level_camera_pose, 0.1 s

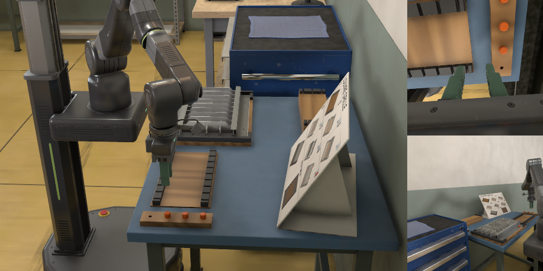R -115 754 1256, 0 100 1, -10 1 -100, 32. Base. Camera 853, -1 45 89, 100 3 0
R471688564500600501490501400032 B500500500

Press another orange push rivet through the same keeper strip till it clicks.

R471693552500600500490500400032
